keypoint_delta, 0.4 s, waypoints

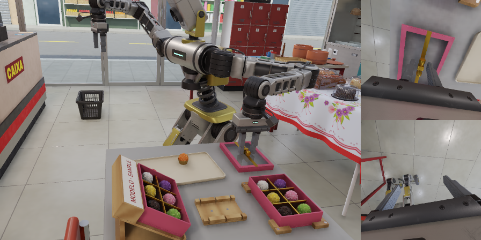R -385 213 1414, 0 100 0, -51 0 86, 110. L 240 422 811, 0 100 0, -98 0 -22, 30. Camera 455, 2 38 93, 100 -6 0

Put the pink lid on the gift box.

R500501500 L500500500508499502491499498
